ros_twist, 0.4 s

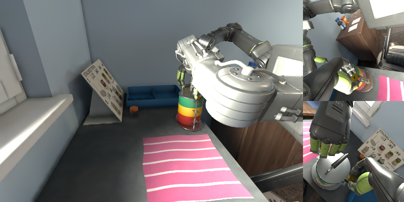R 410 -200 176, -6 -2 -100, 88 48 -6, 20, tips 14 29 124, 21 64 125, 4 65 125, -13 59 122, -28 62 110. L 367 -58 176, 3 5 -100, 54 84 5, 20, tips 17 -29 124, 22 -64 125, 4 -64 125, -12 -59 122, -28 -61 109. Base. Camera 456 565 420, 17 -90 -41, -98 -18 -1

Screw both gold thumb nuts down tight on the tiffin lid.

right_twist: {linear: {x: 0.005, y: -0.002, z: 0.001}, angular: {x: -0.03, y: 0.02, z: -1.79}}
right_gripper: {position: 0.005}
right_thumb: {thumb_x: 0.000, thumb_y: 0.000, thumb_z: 0.000}
right_index: {index_x: 0.000, index_y: 0.000, index_z: 0.000}
right_middle: {middle_x: 0.000, middle_y: 0.000, middle_z: 0.000}
right_ring: {ring_x: 0.000, ring_y: 0.000, ring_z: 0.000}
right_little: {little_x: 0.000, little_y: 0.000, little_z: 0.000}
left_twist: {linear: {x: 0.004, y: 0.001, z: -0.001}, angular: {x: -0.02, y: -0.01, z: -1.80}}
left_gripper: {position: 0.006}
left_thumb: {thumb_x: -0.003, thumb_y: 0.000, thumb_z: 0.000}
left_index: {index_x: 0.000, index_y: 0.000, index_z: 0.000}
left_middle: {middle_x: 0.000, middle_y: 0.000, middle_z: 0.000}
left_ring: {ring_x: 0.000, ring_y: 0.000, ring_z: 0.000}
left_little: {little_x: 0.000, little_y: 0.000, little_z: 0.000}
cmd_vel: {linear: {x: 0.000, y: 0.000}, angular: {z: 0.000}}
